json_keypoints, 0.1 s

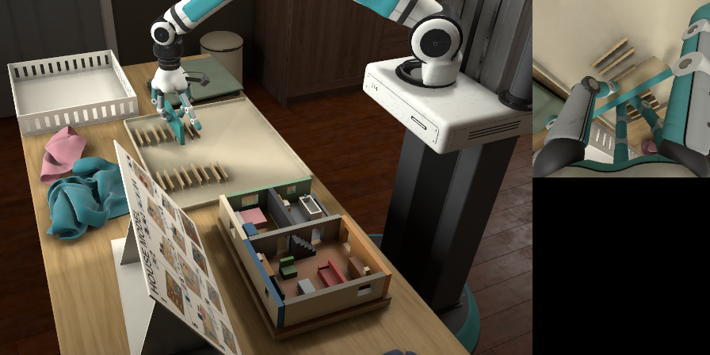R 600 -385 69, 0 0 -100, 100 3 0, 23, tips 0 -20 147, 112 -37 130, 12 16 147, -12 16 147, -111 -36 131. Base. Camera 920 954 867, -34 -73 -60, -92 40 3
{"arm": {"points": [599.3, -385.8, 189.5, 577.9, -385.9, 69.4, 621.2, -384.7, 69.5], "thumb": [0.0, -19.8, 146.8], "index": [111.6, -36.5, 130.3], "middle": [11.7, 15.6, 146.6], "ring": [-11.5, 15.8, 147.0], "little": [-111.4, -36.1, 130.5]}, "base": [0.0, 0.0, 0.000]}

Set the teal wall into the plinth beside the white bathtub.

{"arm": {"points": [598.7, -385.7, 189.4, 578.6, -385.8, 69.3, 619.3, -384.7, 69.4], "thumb": [0.0, -17.8, 146.8], "index": [113.1, -36.5, 128.6], "middle": [11.4, 15.4, 146.2], "ring": [-9.5, 13.8, 147.0], "little": [-112.4, -37.1, 129.5]}, "base": [0.0, -0.1, 0.000]}
